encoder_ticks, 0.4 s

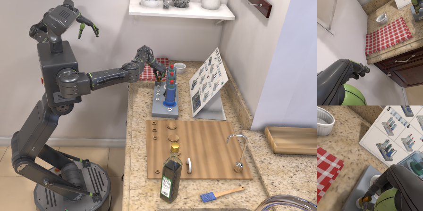R joints 89 -5 -93 55 53 -80 87, 626 55 65, 4 4 -100, 93 -37 2, 0, tips 15 35 124, 16 54 126, 6 45 62, -10 43 56, -22 42 51. L joints 112 108 -62 132 103 -97 26, 255 404 251, 1 -1 -100, -100 0 -1, 96, tips 15 12 123, 21 -106 124, 4 -106 125, -13 -107 122, -28 -104 102. Torso joints 424. Base. Camera -106 -1470 1022, 36 74 -57, 92 -39 7
3065,1994,990,2674,2655,1137,3033,0,15,35,124,16,54,126,6,45,62,-10,43,56,-22,42,51,3319,3274,1343,3546,3214,948,2345,96,15,12,123,21,-106,124,4,-106,125,-13,-107,122,-28,-104,102,424,0,0,2048

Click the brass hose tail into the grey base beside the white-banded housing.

3064,1993,997,2670,2656,1134,3028,0,16,53,118,19,36,118,6,45,62,-10,43,56,-22,42,51,3319,3272,1345,3545,3215,946,2346,96,15,12,123,21,-106,124,4,-106,125,-13,-107,122,-28,-104,102,424,0,0,2048
